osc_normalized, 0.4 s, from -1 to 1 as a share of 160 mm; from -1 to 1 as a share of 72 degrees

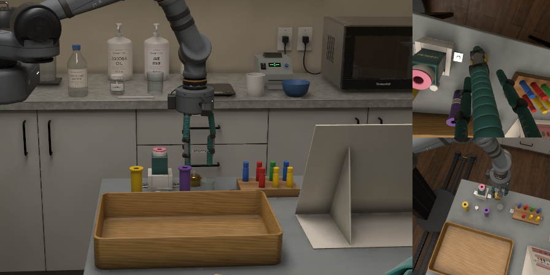R 574 29 68, 1 0 -100, 54 84 0, 62. Camera 460 -1724 629, 8 96 -27, 100 -8 1

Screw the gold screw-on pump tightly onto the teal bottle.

[-0.010, -0.011, -0.229, 0.000, 0.000, 0.000, 0.03]
